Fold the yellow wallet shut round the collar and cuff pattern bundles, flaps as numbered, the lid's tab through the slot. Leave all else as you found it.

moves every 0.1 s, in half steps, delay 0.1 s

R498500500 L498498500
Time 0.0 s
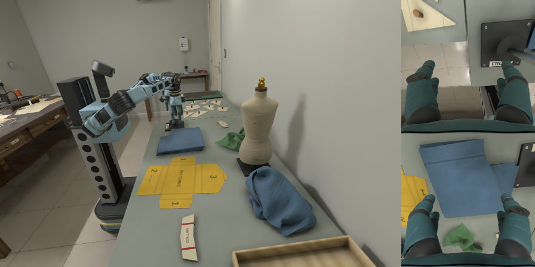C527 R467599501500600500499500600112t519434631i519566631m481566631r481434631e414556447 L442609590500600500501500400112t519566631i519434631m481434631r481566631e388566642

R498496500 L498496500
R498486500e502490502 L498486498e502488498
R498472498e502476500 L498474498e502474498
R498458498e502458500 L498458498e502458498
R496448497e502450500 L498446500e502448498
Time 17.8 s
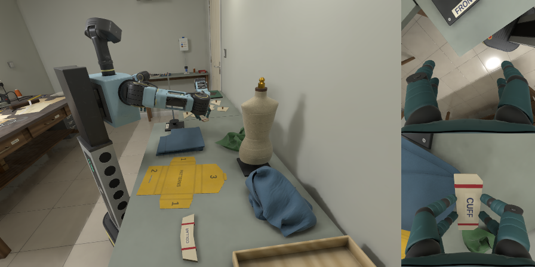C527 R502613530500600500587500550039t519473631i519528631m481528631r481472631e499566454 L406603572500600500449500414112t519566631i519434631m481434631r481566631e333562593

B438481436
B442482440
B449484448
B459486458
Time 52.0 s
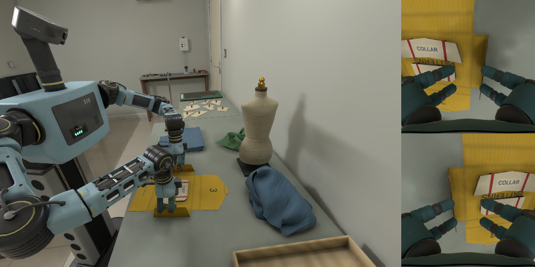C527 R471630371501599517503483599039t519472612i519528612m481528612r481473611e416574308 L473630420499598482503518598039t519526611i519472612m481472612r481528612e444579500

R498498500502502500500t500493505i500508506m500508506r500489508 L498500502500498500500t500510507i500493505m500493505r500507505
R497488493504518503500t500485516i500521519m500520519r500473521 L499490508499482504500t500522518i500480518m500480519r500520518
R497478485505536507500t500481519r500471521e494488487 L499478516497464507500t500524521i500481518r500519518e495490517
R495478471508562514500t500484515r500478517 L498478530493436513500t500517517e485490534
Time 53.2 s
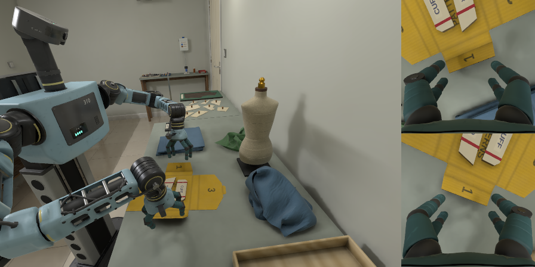C527 R471624351501596528595491529080t518452632i519548631m481548631r481452632e404572298 L474624440499596472406509534080t518548631i519452631m481452631r481548631e432575518

R498548477505554515500 L499548524497446518500
R499552494502530509500 L499552508498470510500
R499548504 L499550496
R498536522496504501500 L498536477504496501500
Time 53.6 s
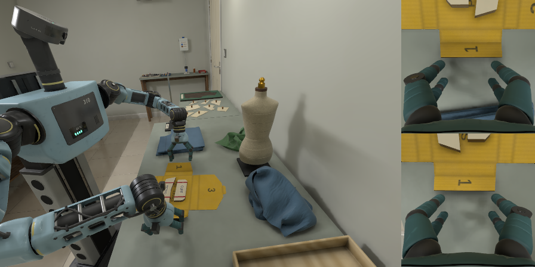C527 R471632348501595531600499497081t518452631i519548631m481548631r481452631e401573297 L474632444499595469400500503080t518548631i519452631m481452631r481548631e427575521

R498524540488500500500 L497524461510500500500
R499514551469500500500 L496512448529502499500
R500508553457500500500 L496508448543502498500
R501498539474500499500 L497500461529500497500
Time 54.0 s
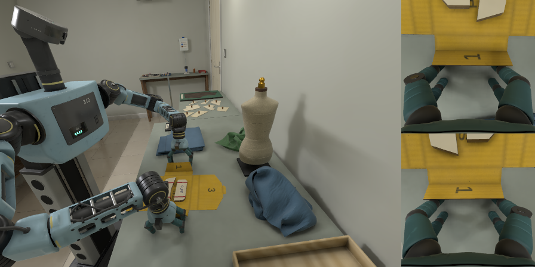C527 R471636354501598521600500497081t518452631i519548631m481548631r481452631e404576300 L473636437499598478400499503080t518548631i519452631m481452631r481548631e431579516

R500492522504500499500 L498492477498500500500
R498486512535500498500 L498486487465500500500
R495484513555500498500t500501500 L496484487445500502500e457488553
R498486522567498499500i500499500 L496488479431500501500
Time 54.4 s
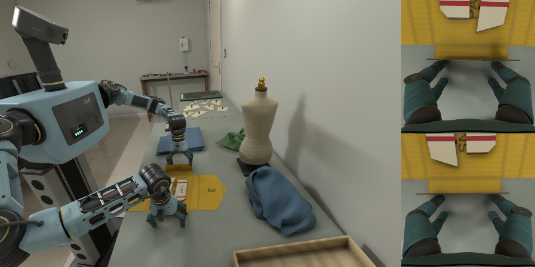C527 R471635358501597524600500496081t518452631i519549631m481548631r481452631e407577303 L473635433499597476400500503080t518548631i519452631m481452631r481548631e434582510

R499492526572498497500 L497492473429500501500t501501500
R501502525547500499500t501500500i500498500 L499502473
R502508523515500499500 L500508478486500499500
R500510522488500500500i500498500 L500508478513500498500i500501500
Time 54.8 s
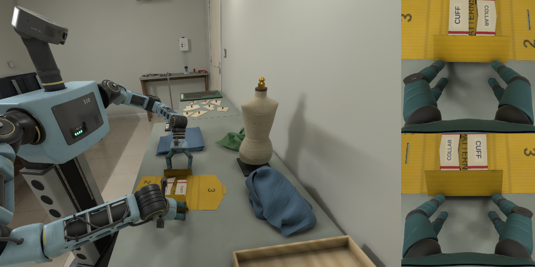C527 R471634362502583555600500497080t519452631i519549631m481548631r481452631e401580300 L473634429498583445400500503081t519549631i519451631m481452631r481548631e426581518

R499508524476500499500e528494513 L498508477525500499500i500501500
R500506520473500501500t499500500e528490511 L500508480527500499500
R501496516478500500500 L499498482522500500500t499499500
R499488514484500499500i500501500 L499488485516500499500
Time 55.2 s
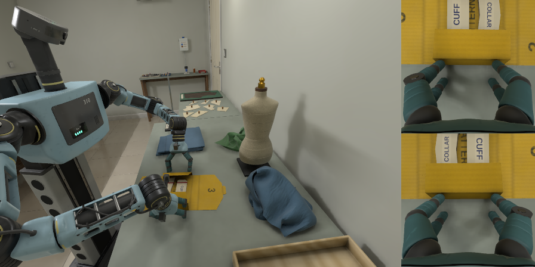C527 R471635366501589545600500497080t519452631i519548631m481548631r481452631e404580302 L473635425498589455400500503081t519549631i519452631m481452631r481548631e430583514

R497484516490500498500 L497484485511500498500
R498484522496500499500 L496484479504500499500
R497488524500500500500 L498488477500500500500
R499494518502500500500 L497492481
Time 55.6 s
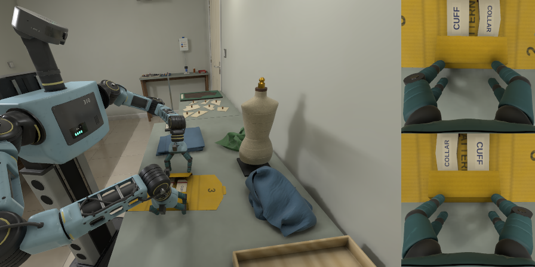C527 R471633369502592540600499497080t518452631i519548631m481548631r481452631e407578303 L473633422499592460400500503080t518548631i519452631m481452631r481548631e434583510

hold
R499498504
L498500500
hold
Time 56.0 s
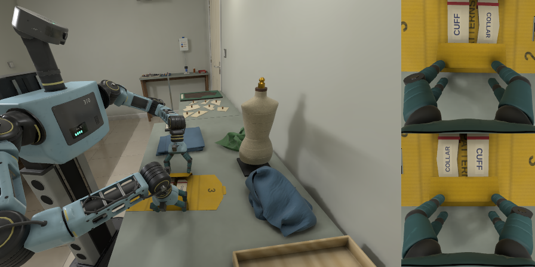C527 R471632370502592540600500497081t518452631i519548631m481548631r481452631e408579304 L473632421499591459400500503080t518548631i519452631m481452631r481548631e434584509

Ri500499500 Li500499500
R498500500
R498502500
L498502500
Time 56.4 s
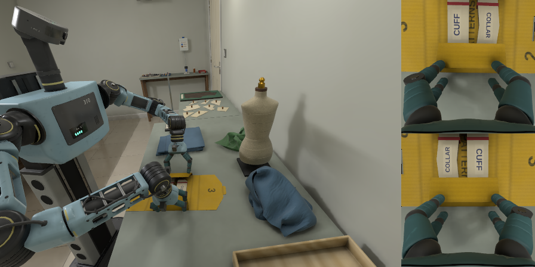C527 R471632370502592540600500497080t518452631i519548631m481548631r481452631e408579304 L473632421499591459400500503080t518548631i519452631m481452631r481548631e434584509

hold
hold
hold
hold
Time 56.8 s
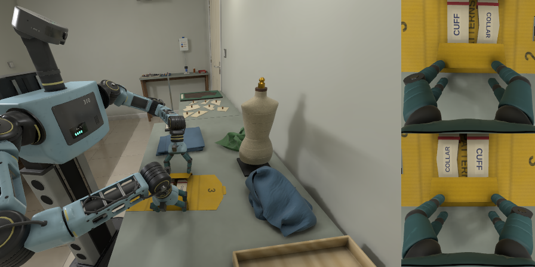C527 R471632370502591540600500497080t519452631i519548631m481548631r481452631e408579304 L473632421499591459400500503080t518548631i519452631m481452631r481548631e434584509

Rt500501501
R496500501 L496500499
R490498508504502501500 L491498492498500500500
R486496518 L487496483
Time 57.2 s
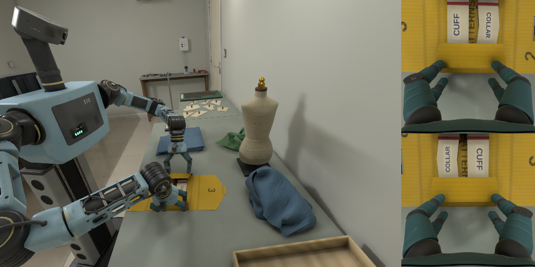C527 R471632370501591540600500497079t519452632i519548631m481548631r481452631e408579304 L473632420499591459400500503081t518548631i519451631m481452631r481548631e434584509

R489494524500502500500 L488494475502500500500
R495496528492500499500t500500499 L493496472506500499500i500501500
R499500526490500500500 L497500473510500500500
R499504526490500500500 L499504475510500500500
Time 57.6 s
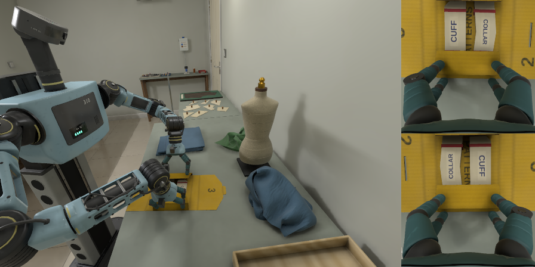C527 R470632374502592539600500496079t519453631i519548631m481548631r481452631e408579305 L471632417499592461400500503081t518548631i519451631m481452631r481548631e436585506

R498506522492500500500t500499500 L498506479508500500500
R501506515490494498500 L494504487508496500500
R510500500488482500500r500501500 L487500495510482500500
R522496490486468499500 L477496504514468501500
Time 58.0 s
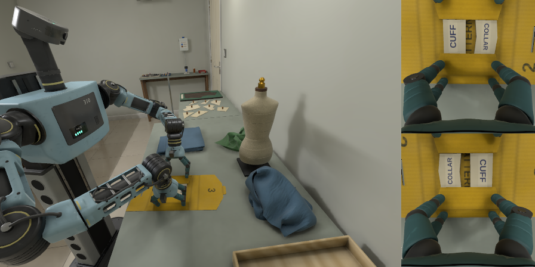C527 R470633377501594534600500498080t519452631i519548631m481548631r481451631e412580308 L471633414499594466400500502080t518548631i519452631m481452631r481548631e438586502

R533494486484454499500 L464496505516452501500
R540498491484442497500 L458498498516442503500
R545498500491434496500 L454500487510434502500e497518481
R547498509494430497500 L451500479506430501500r500500499
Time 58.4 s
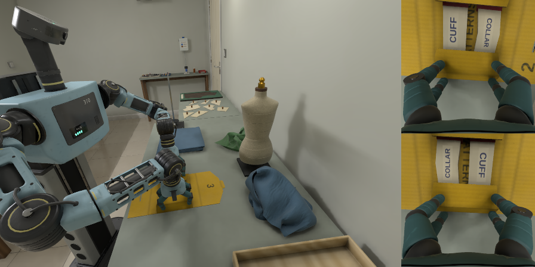C527 R476633375493597525597500525080t519452631i519548631m481548631r481452631e418577313 L466633414506597475403500474080t518548631i519452631m481452631r481548631e438587500

R546498517498428498500 L453500471502428500500
R541498522498428498500 L454498465500428500500
R536498525500432498500 L460498462500432500500
R532498524500438498500 L466498463500436500500
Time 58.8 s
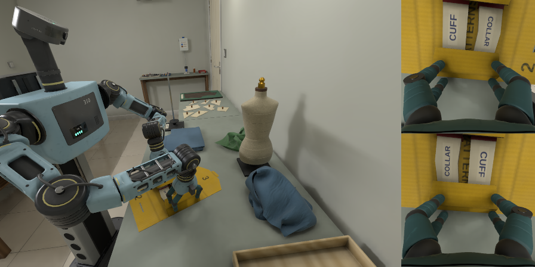C527 R484632378485597519578500563080t519452631i519548631m481548631r481452631e427575324 L458633409515597481422500437080t518548631i519452631m481452631r481548630e437592495

R524498523500446500500 L474500467500446500500r500500501
R517500519498458500500 L481500474500458500500
R508498514 L487500483500476500500
R503500507498490498500
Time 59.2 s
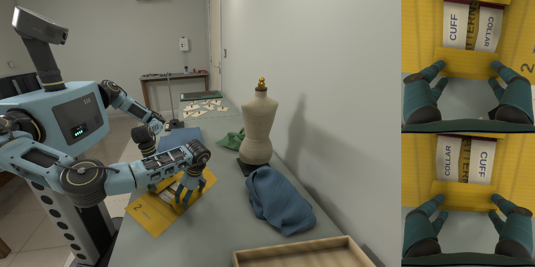C527 R488632381479597514555500583080t519452631i519548631m481548631r481452631e432572335 L454633404520597487445500416080t518548631i519452631m481452631r481548631e436597486

hold
hold
hold
hold
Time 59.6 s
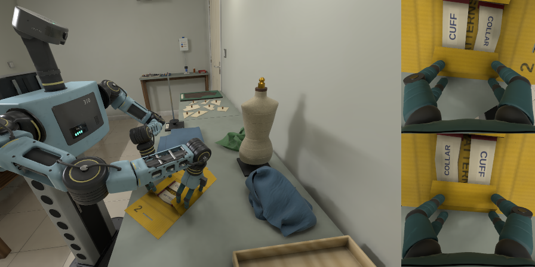C527 R488632382480597513553500585080t519452631i519548631m481548631r481452631e433572337 L454633403520597487447500415080t518548631i519452631m481452631r481548631e435598484

R491498492500510500500t500498500i500503500m500503500r500497500 L503498505500510498500t500502500i500498500m500498500r500503500
R487498485500520500500t500492500i500510500m500509500r500492500 L504496509500520498500t500508500i500492500m500492500r500510499
R489498484i500511500 L500496512r500511499
R499498485500512498500i500510500m500506500 L494496511502512502500t500506500r500507500e506490513
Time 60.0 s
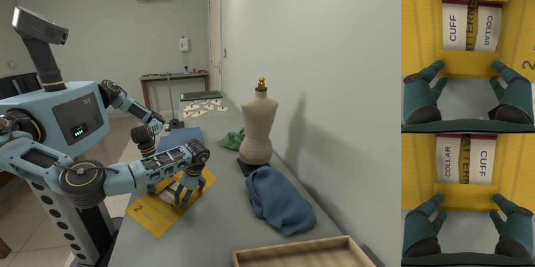C527 R487632380481597514559500581089t519447631i519553631m481553631r481448631e432572335 L454632404520597486441500419088t518553631i519448631m481448631r481553631e436597485

R506498489498504498500i500503500 L488498510t500503500r500502500e504492509
R512498488497502495500i500499500 L486500512503502505500r500499500
R514500488495500495500i500497500 L484500511505500505500t501500500
R514502488495500493500 L481502513505500507500t500499500r500499500
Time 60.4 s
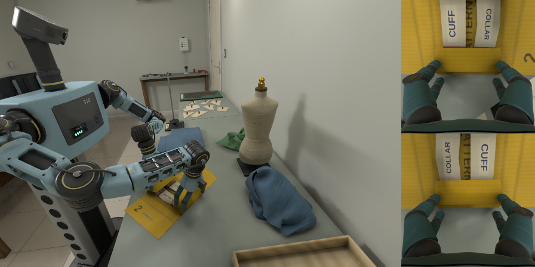C527 R489632378483598514562500579098t519444631i519558631m481556631r481444631e432572333 L453632406518597486439500421097t519557631i519444631m481445631r481557631e436596488

R512504490495500493500 L484504511505500505500
R510506490 L486506510505500505500
R507506493497500495500 L491508506
R503502494e504492501 L493502505
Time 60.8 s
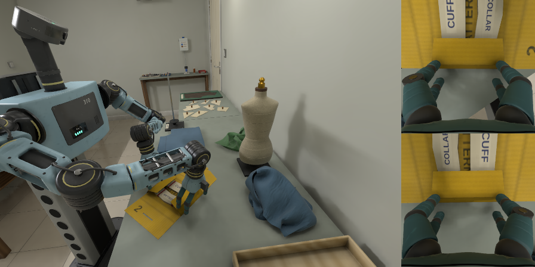C527 R491633376486598511562500579097t519443631i519556631m481556631r481444631e432572333 L450633408515598489439500421097t519557631i519444631m481445631r481556631e436596488

R500482498497500495500 L495482503503500505500
R498456498495500493500 L496456501505500507500
R498426502492498488500 L498428500508500510500e540468473
R496414501492500488500 L500416498508500512500e554450472
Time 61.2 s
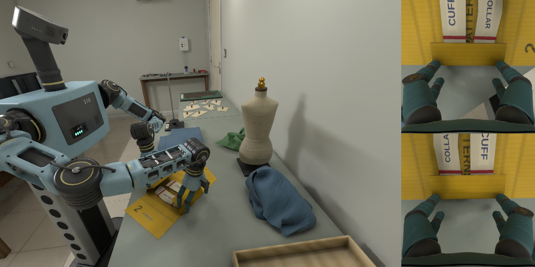C527 R492629376489599509562500579097t519443631i519556631m481556631r481444631e432570332 L450629409512599491439500421096t519556631i519444631m481445631r481556631e436596487

R496432501494500491500 L500434498e547454478
L500464498505500505500
L498488500
hold
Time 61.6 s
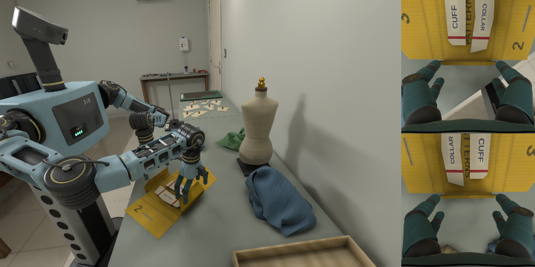C527 R491619376494600505561499579097t519443631i519556631m481556631r481444631e432565329 L450619408508600494439500421096t519556631i519444631m481445631r481556631e444590484

hold
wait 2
R507506493498500498500 L488506508501500504500e502492511
R517514487495500495500 L479516516503500507500e504486521
R519534485498500500500 L478536518502500502500e497492528
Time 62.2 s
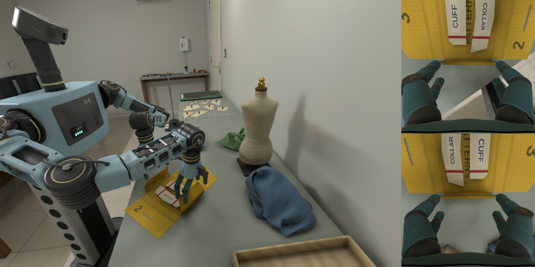C527 R492619376494600505561500579097t519443631i519556631m481556631r481444631e432565329 L449619409507600495439500421096t519556631i519444631m481445631r481556631e444589483

R510550490503500505500 L486552512497500495500e486504530
R500558498512500514500 L498560502488500486500e477514534
R491554506518500524500 L505556493480500476500
R481542515523500531500 L515542487475500469500e468520539
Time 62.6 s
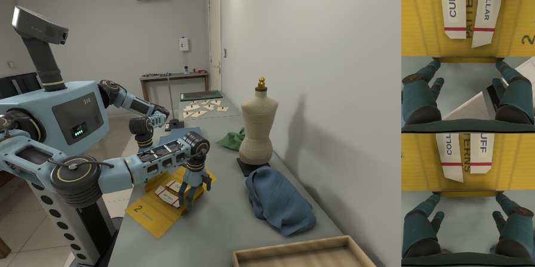C527 R494627374491599507561500579097t519443631i519556631m481556631r481444631e433567332 L447627411508599494439500421097t519556631i519444631m481445631r481556631e442589488

R474528519526500533500 L521526484472500464500e469518535
R472512519525500531500 L522510482476500467500i500502501
R475502516520500524500t500501500i500498501 L519500483481500474500i500502501
R477496516506500509500 L519498483492500490500
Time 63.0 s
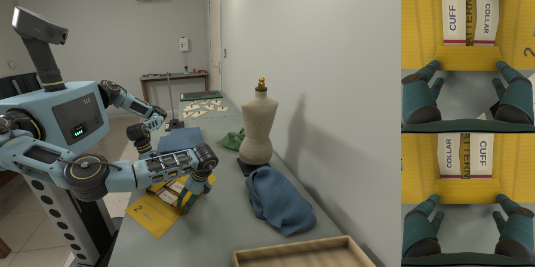C527 R490632377473594521561500579098t519443631i519557631m481556631r481444631e434570339 L450632408526594480439500421098t519557631i519443631m481445631r481556631e438592494

R477496516493500493500 L519498483503500507500
R479498512483500481500i500499500 L517500487515500519500i500501500
R484500507482500476500 L510500492518500524500
R494500501487500481500 L500498498515500519500
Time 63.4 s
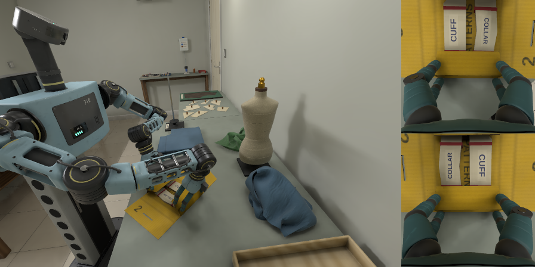C527 R487632380473594520561501579096t519444631i519556631m481556631r481444631e433572336 L454632405527594479439500421096t519556631i519444631m481445631r481556631e439592492

R503498496492500488500 L491496502508500512500
R510498492495500493500 L486498508505500505500
R512498490497500495500 L484498511503500505500
R512500488497500495500 L484502511503500505500e503492507
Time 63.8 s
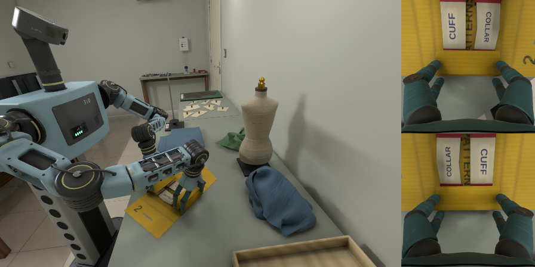C527 R487632379481597514561500579096t519444631i519556631m481556631r481444631e432572333 L453632406518597486439500421096t519556631i519445631m481445631r481556631e440592489

R514502488495500493500 L484502511505500507500e507488507
R512506488 L486506512e505490505
R510508490495498495500 L486508510505500507500e501496504
R508506491 L488508508
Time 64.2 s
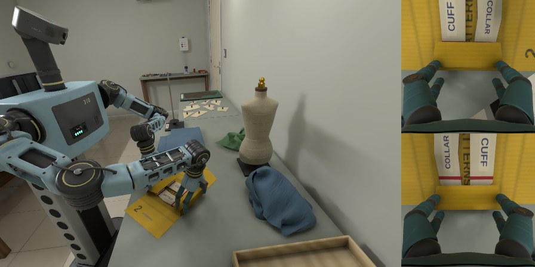C527 R490632377484598512561500579096t519444631i519556631m481556631r481444631e432571333 L451632407515598488439500421096t519556631i519444631m481445631r481556631e441590489

R505504495498500498500
L495502503
hold
R498500500500500498500t499500501
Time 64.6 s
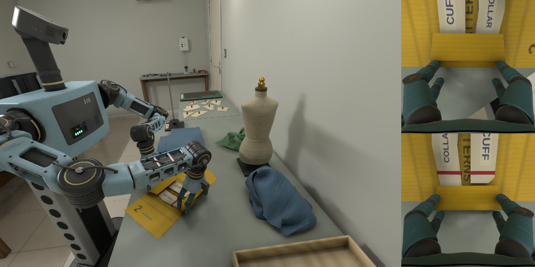C527 R491633376485598510561501579096t519444631i519556631m481556631r481444631e432571334 L450633409514598489439500421096t519556631i519444631m481445631r481556631e441590490

hold
hold
L500484498t500502500i500497500m500497500r500502500
Ri500498500m500499500r500501500 L503470496
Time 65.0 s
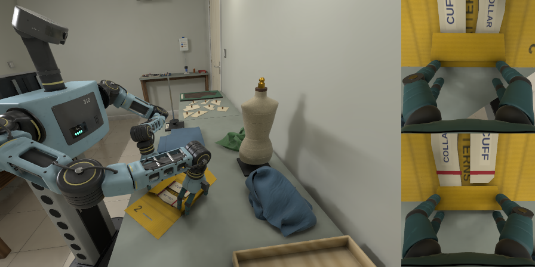C527 R491633376486598510561500579096t518444632i519556631m481556631r481444631e432571334 L450633409514598489439500421096t519556631i519444631m481445631r481556631e441590490

Rt500505501i500490502m500491502r500509502 L505460495t500502500i500497500r500502500
Rt500510501i500483502m500483502r500517502 L505464495
Rt500513501i500479501m500480501r500520501 L503486494
Rt500509500i500487501m500488500r500511500 L503510494
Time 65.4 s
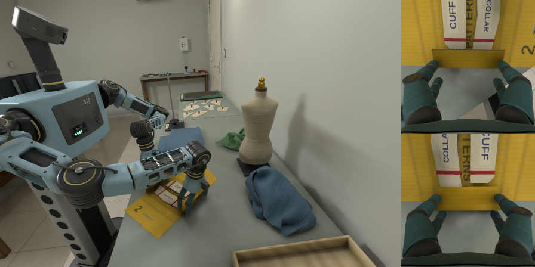C527 R491633376486598511561500579088t518447632i519551632m481550633r481451633e432571334 L450628408513599489439500421101t519558631i519441631m481442631r481558631e442589489

Rt500501500i500498501m500499500r500500499 L503528494i500501500
Rt500496500i500505500m500507500r500492500 L503534496
Rt500494500i500508500m500510500r500490500 L498524500
R498500500t500491499i500517498m500515498r500485499 L493514505
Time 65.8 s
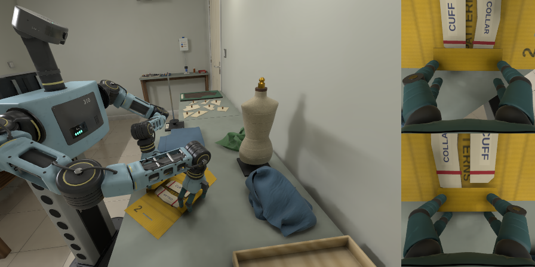C527 R491633376486598511561500579071t518453633i519541633m481541633r481459633e432571333 L451631407513599489439500421102t519559631i519441631m481441631r481558631e442590488

Ri500519497r500488498 L488504508
Ri500517496 L486502512
Ri500507498 L483504513
Rt500498499i500499500 L484504511i500502501
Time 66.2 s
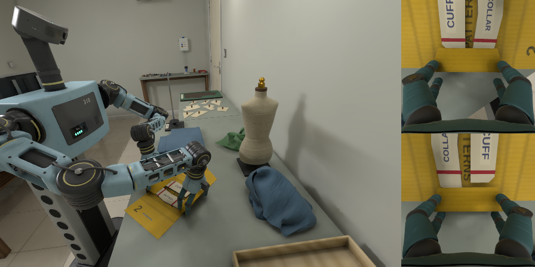C527 R491633376486598511561500579097t518445632i519558631m481554632r481445632e432571333 L450632408514598489439500421102t519559631i519441631m481441631r481558631e441591489

Ri500496501 L488504508
Rt501499499i500496501
hold
hold
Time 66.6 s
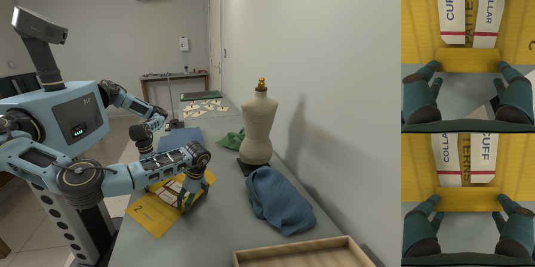C527 R491633376486598511561500579099t518443631i519558631m481555631r481444631e432571334 L448633410514598489439500421102t519559631i519441631m481441631r481559631e440591491

Ri500498501
R498496500 L498498500
R498478500498500498500t499501501i500497501 L498480500502500502500
R498454500495500493500 L500456500505500505500i500502501
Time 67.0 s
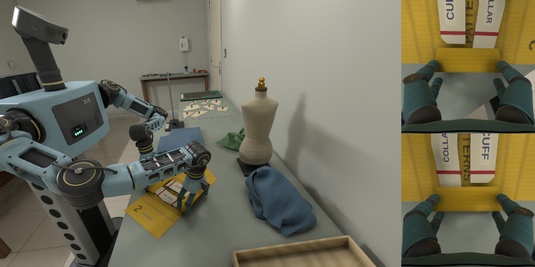C527 R491633376486598511561500579098t519443630i519557631m481555631r481444631e432571333 L448633410514598489439500421102t519559631i519441631m481441631r481559631e440591491

R496428499492500488500 L505430497508500510500e532476471
R494416501490500488500i500499500e504462476 L507416493510500512500i500501500e541462465
R494434501 L505434493i500499499e536464472
R496464501497500495500i500501500
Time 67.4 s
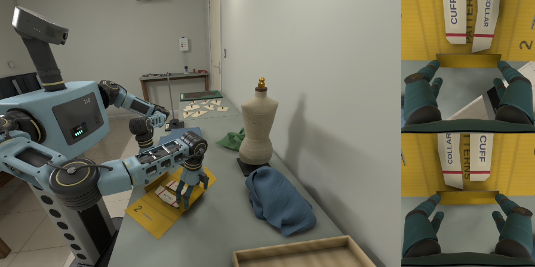C527 R491623376491599507561500579095t518444631i519555632m481555631r481444631e432568330 L449623409509599493439500421100t519559631i519443632m481441631r481559631e444588487

hold
hold
hold
R473498491t500505500i500495500m500494500r500506500 L533500498499500504500t500494500i500506500m500506500r500494500
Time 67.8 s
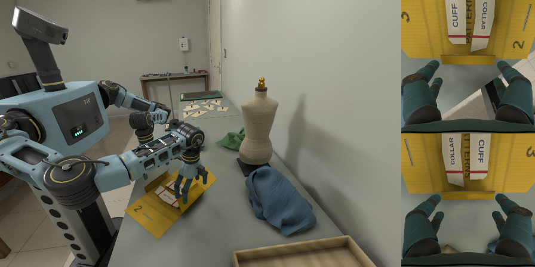C527 R491619376494600505561500579096t518444631i519556632m481555631r481444631e432565328 L449619409507600494439500421101t519559631i519442631m481441631r481559631e446585485

R446496482503500496500t500511500i500489500m500488500r500512500 L570498497501500506500t500489500m500510500
R416496472503500494500t500511499m500488498r500512498 L606498498500500510500t500495500i500506500m500505500
R399496465503500493500t500511493i500489495m500489492r500512492 L619498496500500510500t500495500i500506500m500505500r500494500
R387496460503500493500t500513486i500489488m500486485r500515485 L625506495500500512500t500499500i500502500r500498500
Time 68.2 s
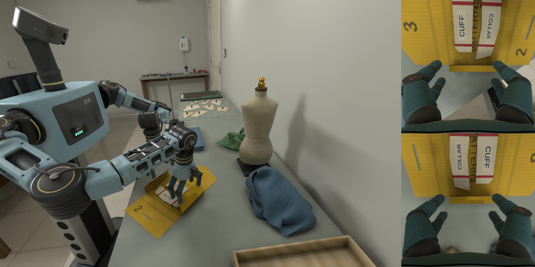C527 R484619374496600506561498579079t518453631i519548632m481547631r481453631e428567321 L459619408503600495439498421088t519551631i519447631m481448631r481553631e448583484

R383496460505500493500t500515483i500485483m500485483r500516483 L621520496500500510500t500490500i500514501m500515501r500486501
R381496461505500493500t500510491i500488491m500491494r500509494 L594552497499500508500t500499500i500502500m500502500r500498500
R383502462505500493500t500508497i500483494m500485495r500514495e411492420 L559580499t500489500i500517500m500516500r500483500e500508480
R389518463505500493500t500502497i500495494m500497496r500502496 L526588501t500503500i500497500m500496500r500503500
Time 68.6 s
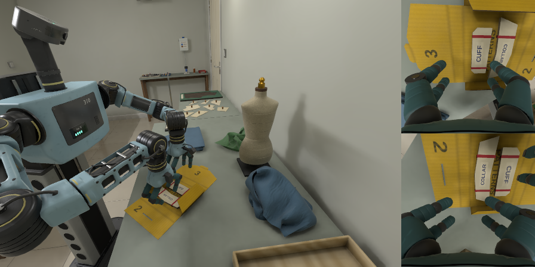C527 R466618367501600509561492579047t519470615i519533618m481531616r481470616e415568305 L479622407496600495439493421074t519545631i519455631m481456632r481545631e450580479

R398540466505500493500t500504497i500495497m500494496r500506496 L510576502
R425564478505500493500t500512493i500485492m500485491r500516491 L502556502
R454576487503500494500t500502499i500499498m500498498r500502498 L500540502
R479574494503500494500t500506495i500490491m500491493r500509493 L498524502m500498499
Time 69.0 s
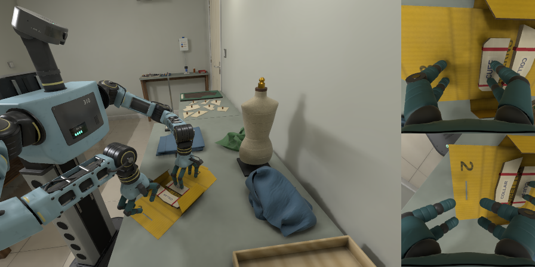C527 R449624362507599512560486578031t519476612i519523614m481522613r481478612e399568294 L482635407495600495439493421077t519547631i519454632m481454632r481546632e449583478

R492560499t500493501i500509499m500510501r500490501 Lr500501500
R498538500503500496500t500493501i500509501m500510502r500490502
Rt500493503 Li500499500m500498500
R500504500
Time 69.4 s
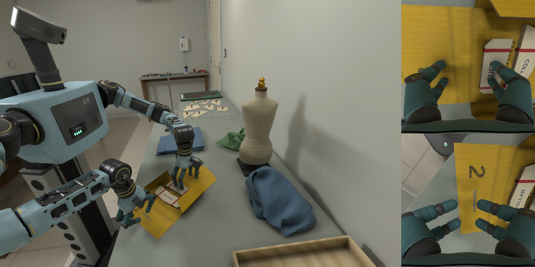C527 R446635361510599513560484578031t519475611i519523610m481523610r481478610e395571293 L482636407496600493439492421079t519548631i519453631m481453631r481548631e449584478

Rr500498501
Li500498499
hold
Li500498500m500497500r500502501
R502498500 Lt500501500
R504498501 Li500500501
